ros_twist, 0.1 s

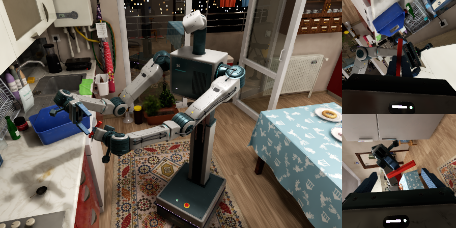R 727 -224 393, 14 94 -30, 3 -31 -95, 110. L 730 -162 381, -26 -94 -21, 72 -33 61, 11. Camera 1266 576 1012, -71 -45 -54, -54 84 0

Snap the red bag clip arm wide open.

right_twist: {linear: {x: 0.093, y: -0.025, z: -0.031}, angular: {x: 0.37, y: 0.47, z: -0.34}}
right_gripper: {position: 0.110}
left_twist: {linear: {x: 0.087, y: -0.023, z: 0.000}, angular: {x: -0.21, y: -0.58, z: 0.30}}
left_gripper: {position: 0.000}
